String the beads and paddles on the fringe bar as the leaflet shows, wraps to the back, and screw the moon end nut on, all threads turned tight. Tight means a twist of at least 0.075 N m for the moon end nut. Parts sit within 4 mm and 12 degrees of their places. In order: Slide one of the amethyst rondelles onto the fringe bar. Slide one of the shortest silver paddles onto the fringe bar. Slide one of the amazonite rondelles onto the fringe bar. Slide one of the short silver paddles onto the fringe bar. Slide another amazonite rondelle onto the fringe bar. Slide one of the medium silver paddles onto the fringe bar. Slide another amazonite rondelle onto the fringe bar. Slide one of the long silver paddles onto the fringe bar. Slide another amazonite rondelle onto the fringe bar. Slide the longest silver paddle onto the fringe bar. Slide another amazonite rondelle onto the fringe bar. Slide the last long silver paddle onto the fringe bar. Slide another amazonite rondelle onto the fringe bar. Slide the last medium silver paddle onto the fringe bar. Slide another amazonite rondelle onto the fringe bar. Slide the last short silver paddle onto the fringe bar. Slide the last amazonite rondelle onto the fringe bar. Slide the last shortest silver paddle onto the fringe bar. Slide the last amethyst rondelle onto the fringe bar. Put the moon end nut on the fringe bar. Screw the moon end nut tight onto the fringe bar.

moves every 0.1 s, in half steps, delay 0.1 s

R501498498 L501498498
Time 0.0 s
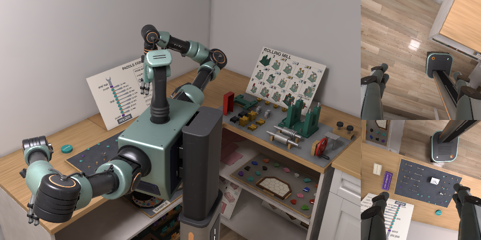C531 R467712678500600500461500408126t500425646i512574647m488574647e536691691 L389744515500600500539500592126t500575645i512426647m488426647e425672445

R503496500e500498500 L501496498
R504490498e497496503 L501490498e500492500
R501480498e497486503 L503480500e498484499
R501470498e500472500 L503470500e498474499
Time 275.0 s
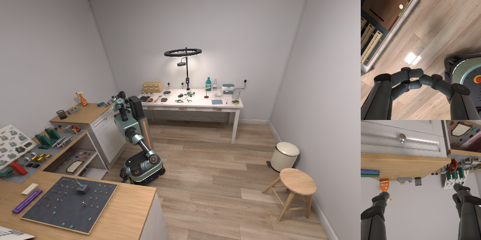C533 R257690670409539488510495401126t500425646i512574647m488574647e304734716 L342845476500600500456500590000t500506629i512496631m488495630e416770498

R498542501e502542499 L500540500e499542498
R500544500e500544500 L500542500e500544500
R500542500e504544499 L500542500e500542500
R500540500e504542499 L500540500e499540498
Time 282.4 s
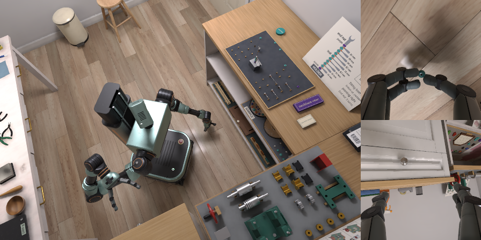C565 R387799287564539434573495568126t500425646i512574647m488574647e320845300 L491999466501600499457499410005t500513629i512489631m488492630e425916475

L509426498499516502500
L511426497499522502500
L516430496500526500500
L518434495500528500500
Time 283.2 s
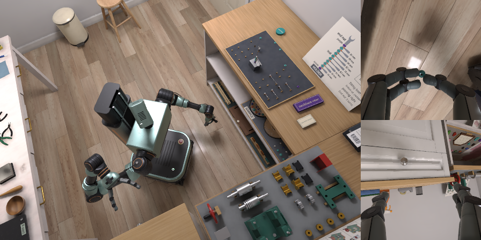C565 R387799287564539434573495568126t500425646i512574647m488574647e320845300 L496991465500600499432500427004t500512630i512489630m488493630e423911487

L518442495502530501500
L518440495500530500500
L518440495499530502500
L518440495499530502500
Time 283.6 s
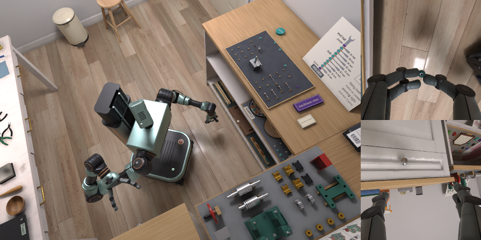C565 R387799287564539434573495568126t500425646i512574647m488574647e320845300 L500977464501600500416500446004t500512630i512489630m488493630e426908490

L518440495500530500500
L516442496500530500500
L516442494500530500500
L518444495502528501500
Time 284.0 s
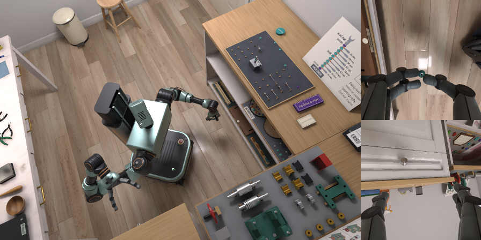C565 R387799287564539434573495568126t500425646i512574647m488574647e320845300 L504964463500600500406500466004t500512630i512489630m488493630e431906494

L514454496502524501500
L509468498500516500500
L504482499500508500500
hold
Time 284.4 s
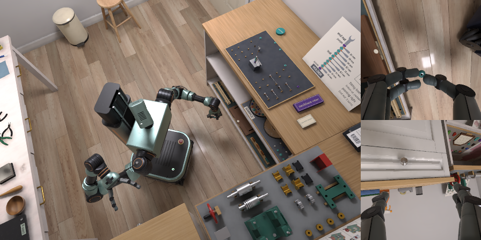C565 R387799287564539434573495568126t500425646i512574647m488574647e320845300 L507955462500600501402500481004t500512630i512489630m488493630e436904496

hold
hold
R500498500
R500492500e500494500 L500494500e500494500
R500486500e501486498 L500486500e500486500
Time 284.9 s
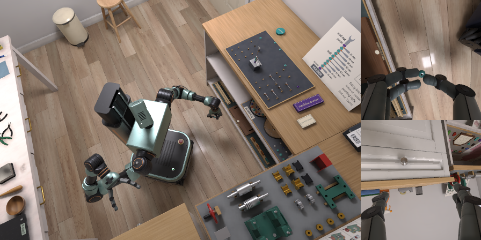C565 R387799287564539434573495568126t500425646i512574647m488574647e320845300 L507954462500600501401500483004t500512630i512489630m488493630e436904496

R500478500e501478498 L500478500e500478500
R500472500e501472498 L500470500e500470500
R500464500e501464498 L500464500e500464500
R500458500e499458502 L500458500t500498499i500502500e502458501
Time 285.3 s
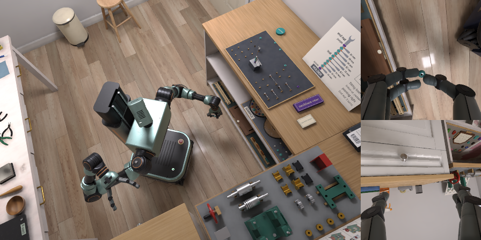C565 R387795287564539434573495568126t500425646i512574647m488574647e320841300 L507950462500600501401500483004t500512630i512489630m488493630e436900496

R500452500e495454509 L500452500e503456503
R500446500e491450516 L500446500e505454506
R499448502e494452513 L500448500e503454505
R499454502e498456506 L500454500e502454501
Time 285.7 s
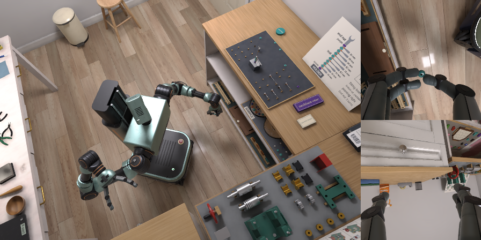C565 R387783287564539434573495568126t500425646i512574647m488574647e319831302 L507938462500600501401500483004t500512630i512489631m488493630e437890497

R500456500e501458498 L500456500e500456500
R500458500e501458496 L500458500e500458500
R500456500e501458498 L501456498e500456500
R500454500e500456500 L500454500e500456500
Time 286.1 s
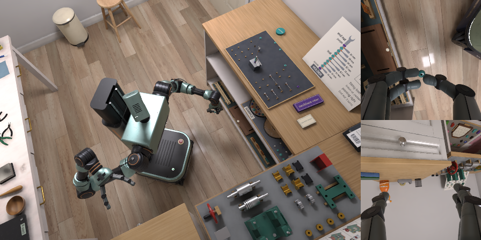C565 R387774287564539434573495568126t500425646i512574647m488574647e319822303 L507929462500600501401500483004t500512630i512489631m488493630e437881497

R500458500e501458496 L500458500e500458500
R500456500e501458498 L500458500e500456500
R500454500e500456500 L500456500e500456500
R500456500e501456498 L500456500e500456500
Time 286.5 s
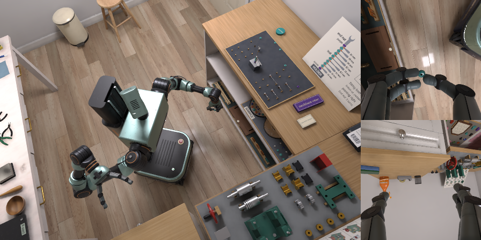C565 R387766287564539434573495568126t500425646i512574647m488574647e319813303 L507921462500600500401500483004t500512630i512489631m488493630e437872497

R500454500e500456500 L500454500e502454501
R500456500e501458498 L500456500e500456500
R500454500e499454502 L500452500e501454502
R500458500e500458500 L500456500e502458501
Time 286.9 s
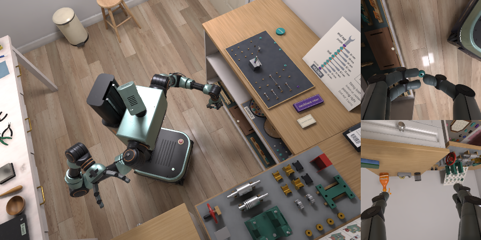C565 R387756287564539434573495568126t500425646i512574647m488574647e319803303 L507911462500600501401500483004t500512630i512489631m488493630e437863497

R500456500e500458500 L500458500e502458501
R500458500e501460498 L500460500e500458500
R500458500e501460498 L500458500e500458500
R500460500e501460496 L500458500e500458500
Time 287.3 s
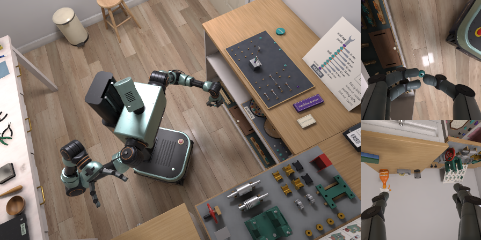C565 R387747287564539434573495568126t500425646i512574647m488574647e319794303 L507902462500600500401500483004t500512630i512489631m488493630e437854497

R500458500e500458500 L500456500e500458500
R500458500e500458500 L500458500e500458500
R500454500e499456502 L500456500e500456500
R500456500e500458500 L500456500e500458500
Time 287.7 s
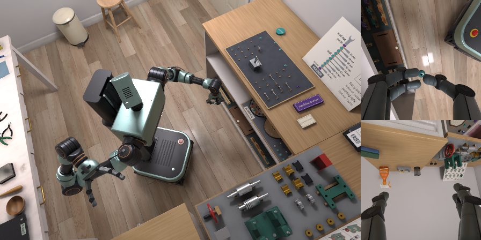C565 R387739287564539434573495568126t500425646i512574647m488574647e319786303 L507894462500600501401500483004t500512630i512489631m488493630e437845497

R500458500e501458498 L500458500e500458500
R500460500e501460496 L500458500e500458500
R500460500e501460498 L498460499e500458500
R498456499e499458502 L500456500e500458500
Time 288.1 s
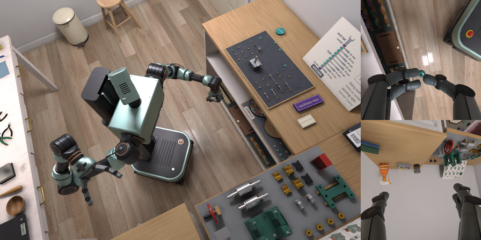C565 R387731287564539434573495568126t500425646i512574647m488574647e319777302 L507886462500600501401500483004t500512630i512489631m488493630e437836497

R498454499e499456502 L500456500e502456501
R500458500e500458500 L500458500e500458500
R500458500e500460500 L500458500e500460500
R500460500e501460498 L501458498e501458498
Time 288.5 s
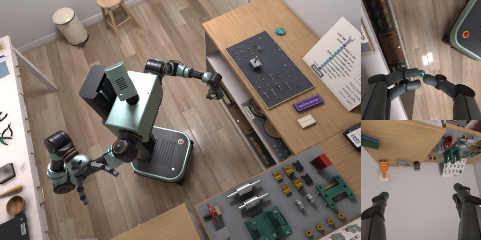C565 R387722287564539434573495568126t500425646i512574647m488574647e319768303 L507877462500600501401500483004t500512630i512489631m488493630e437827497

R500460500e501460498 L500460500e501458498
R500460500e501460496 L500462500e499458498
R500466500e506466487 L500466500e497462495
R500474500e509472484 L500472500e497468495
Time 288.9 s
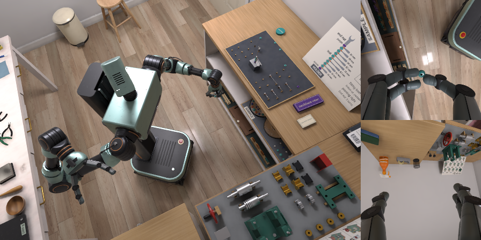C565 R387712287564539434573495568126t500425646i512574647m488574647e319760302 L507867462500600500401500483004t500512630i512489631m488493630e436819497

R500482500e505482491 L500482500e499478498
R500488500e500488500 L500490500e500488500
Li500503498
hold
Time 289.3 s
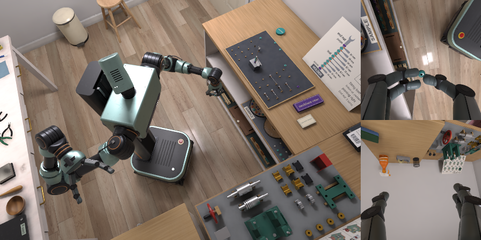C565 R387709287564539434573495568126t500425646i512574647m488574647e320755300 L507864462500600501401500483004t500512630i512489631m488493630e436814496

hold
L500496500
R500496500 L500494500
R500490500e500490500 L500490500e501490502
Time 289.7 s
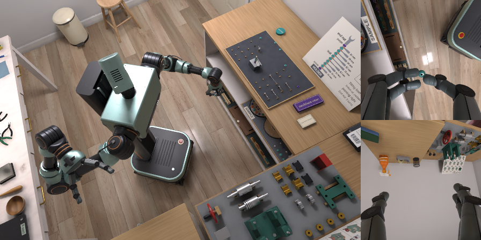C565 R387709287564539434573495568126t500425646i512574647m488574647e320755300 L507864462500600501401500483004t500512630i512489631m488493630e436814496

R500482500e501482498 L500482500e500482500
R500474500e501476496 L500474500e500474500
R500468500e501470498 L500468500e500468500
R500462500e501462498 L500462500e500462500
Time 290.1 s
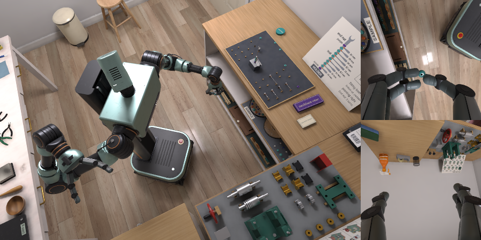C565 R387705287564539434573495568126t500425646i512574647m488574647e320752300 L507860462500600501401500483004t500512630i512489631m488493630e436811496

R500454500e499456504 L500456500e501456502
R500448500e494452513 L500450500e503454505
R499446502e490450518 L500446500e504452507
R498452501e496454507 L500452500e503454503
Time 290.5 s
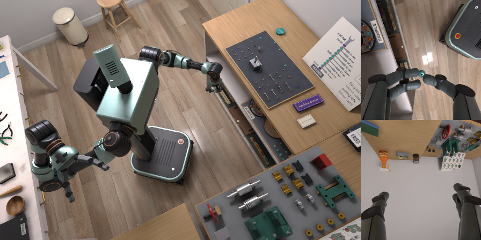C565 R387695287564539434573495568126t500425646i512574647m488574647e319743301 L507850462500600501401500483004t500512630i512489631m488493630e436802497

R500456500e500458500 L500456500e502456501
R501456498e500456500 L500456500e502456501
R501456498e499456502 L500454500e501456502
R500460500e501460498 L500458500e500458500
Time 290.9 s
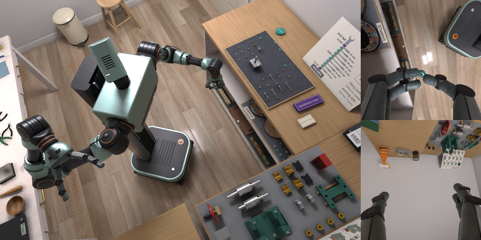C565 R387687287564539434573495568126t500425646i512574647m488574647e319733303 L507842462500600501401500483004t500512630i512489631m488493630e437793497

R499462502e501462496 L500462500e499460498
R500458500e501458498 L501458498e501458498
R500458500e500458500 L501458498e500458500
R500456500e499456504 L500456500e501456502
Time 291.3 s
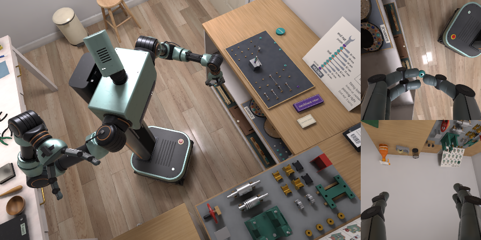C565 R387677287564539434573495568126t500425646i512574647m488574647e319725303 L507832462500600500401500483004t500512630i512489631m488493630e437784497

R500456500e499458502 L500456500e499456502
R500456500e500458500 L498458499e500456500
R500458500e501460498 L498460499e500458500
R500460500e501460498 L500460500e500458500
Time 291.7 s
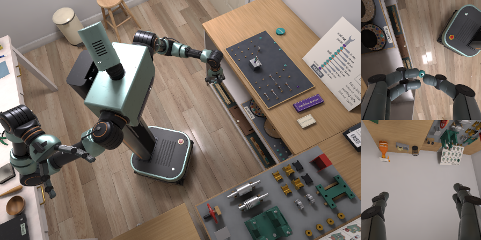C565 R387669287564539434573495568126t500425646i512574647m488574647e319716303 L507825462500600500401500483004t500512630i512489631m488493630e437775497

R500460500e501460498 L500458500e500458500
R500460500e501460498 L500458500e500458500
R500458500e501458498 L500458500e500458500
R500454500e499456502 L500456500e502456501
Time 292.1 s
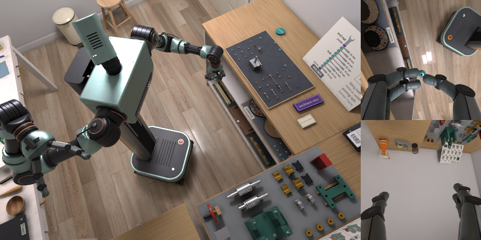C565 R387660287564539434573495568126t500425646i512574647m488574647e319707303 L507815462500600501401500483004t500512630i512489631m488493630e437767497

R498456499e499458502 L500456500e502456501
R498458499e500460500 L500456500e502458501
R500460500e501462498 L500460500e500460500
R500460500e501460498 L500460500e500458500
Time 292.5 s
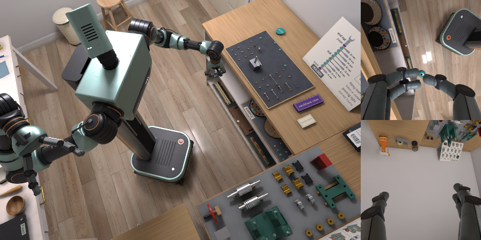C565 R387651287564539434573495568126t500425646i512574647m488574647e319699303 L507806462500600501401500483004t500512630i512489631m488493630e437758497

R500458500e500458500 L500458500e500458500
R500456500e499456502 L500456500e502456501
R500456500e499456504 L500456500e502458501
R500460500e501460498 L500460500e500458500
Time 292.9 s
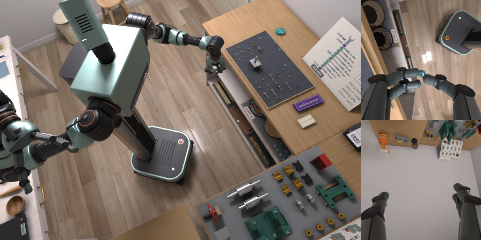C565 R387644287564539434573495568126t500425646i512574647m488574647e319690303 L507799462500600501401500483004t500512630i512489631m488493630e437749497

R500460500e500460500 L500460500e500460500
R500458500e499460502 L500460500e500458500
R500458500e500460500 L500458500e500458500
R500460500e501460496 L500458500e500458500
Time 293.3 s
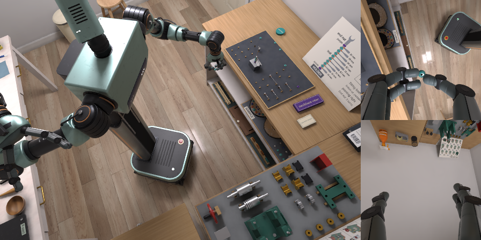C565 R387634287564539434573495568126t500425646i512574647m488574647e319681303 L507789462500600501401500483004t500512630i512489631m488493630e437741497

R500460500e501462498 L500460500e500460500
R500458500e499460502 L500458500e500458500
R500458500e500460500 L500458500e500458500
R500462500e504462493 L500462500e499460498
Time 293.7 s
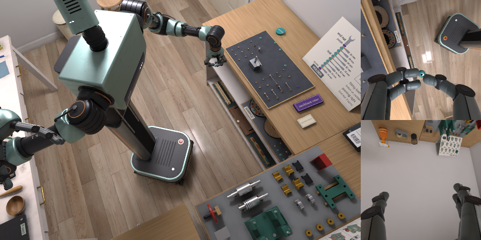C565 R387626287564539434573495568126t500425646i512574647m488574647e319673303 L507780462500600501401500483004t500512630i512489631m488493630e437732497

R500470500e509468484 L500470500e495464494
R500476500e508476486 L500476500e497470495
R498484499e504484493 L500484500e499480498
R500492500 L500492500
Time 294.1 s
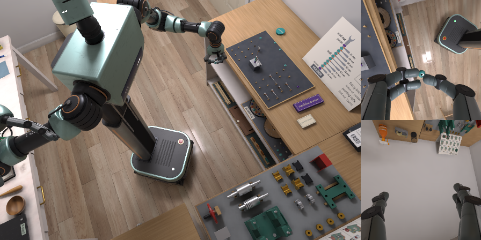C565 R387620287564539434573495568126t500425646i512574647m488574647e320666300 L507775462500600500401500483004t500512630i512489631m488493630e436725496

R500496500
hold
hold
hold
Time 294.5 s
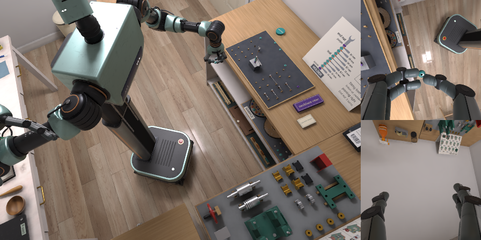C565 R387619287564539434573495568126t500425646i512574647m488574647e320665300 L507774462500600501401500483004t500512630i512489631m488493630e436724496

hold
B503502500
B512505500
B523510500
B534515500
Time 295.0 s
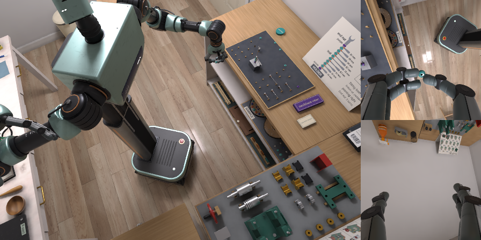C565 R387619287564539434573494568126t500425646i512574647m488574647e322665300 L508774462501600501401501483004t500512630i512489631m488493630e438724496

B543521500
B550524500
B556526500
B561528500
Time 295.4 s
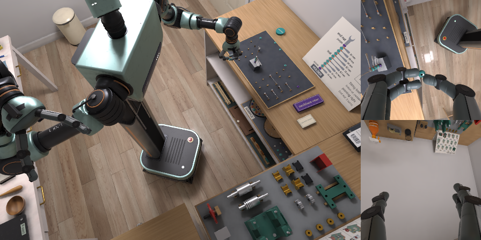C565 R407619289564539434573495568126t500425646i512574647m488574647e340665303 L527774465500600501401500483004t500512630i512489631m488493630e456724499

L498498499 B562529500
B563529500
B559527499
B554525499
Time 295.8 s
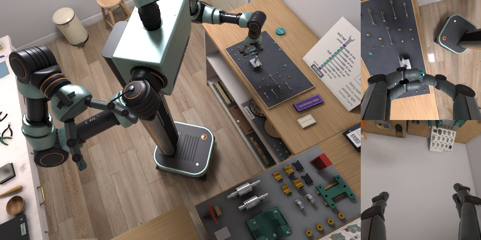C565 R435619295564539434573495568126t500425646i512574647m488574647e368665308 L555774470500600501401500483004t500512630i512489631m488493630e484724504

B549523500
B541519500
B532514500
B522510500
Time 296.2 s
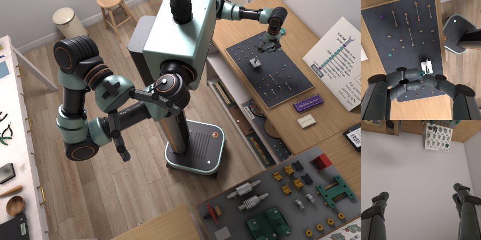C565 R461619299564539434574495568126t500425646i512574647m488574647e391665312 L581775474500600500401500483004t500512630i512489631m488493630e507724508

B511505500
hold
hold
hold
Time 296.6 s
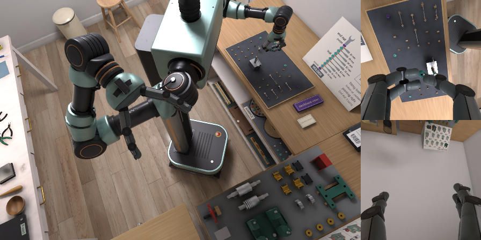C565 R465619299564539434574495568126t500425646i512574647m488574647e397665313 L585774474500600500401500483004t500512630i512489631m488493630e514724509

hold
hold
hold
hold
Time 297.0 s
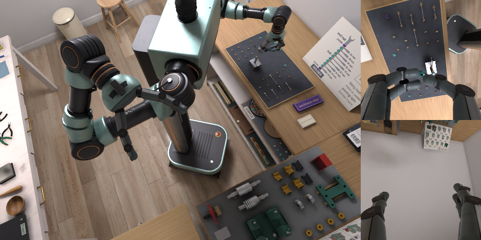C565 R464619299564539434573495568126t500425646i512574647m488574647e397665313 L584774474500600501401500483004t500512630i512489631m488493630e513724508

hold
hold
hold
L495498503500492500500
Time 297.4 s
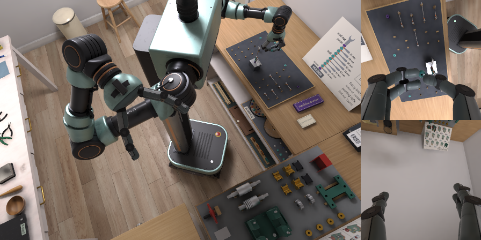C565 R464619299564539434573495568126t500425646i512574647m488574647e397665313 L585774474500600501401500483004t500512630i512489631m488493630e514724508

L492498506500484500500
L486500511500476500500
L481500513500470500500
L479498515500468500500
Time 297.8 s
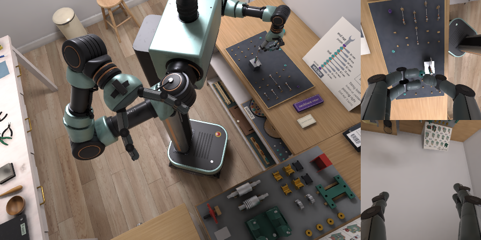C565 R464619299564539434573495568126t500425646i512574647m488574647e397665313 L582774476500600501404500471004t500512630i512489631m488493630e512722511

L477496514500466500500
L479496513500466500500
L479498513500466500500
L481498513498468501500
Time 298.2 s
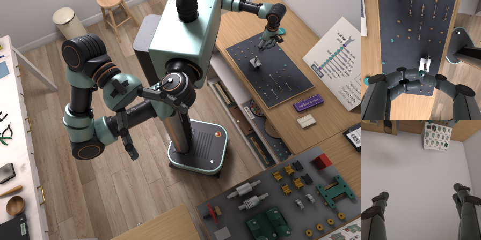C565 R464619299564539434573495568126t500425646i512574647m488574647e397665313 L578774478500600501414501449004t500512630i512489631m488493630e510717518

L479498513498466501500
L481498513500466500500
L479498513500468500500
L480498511500468500500
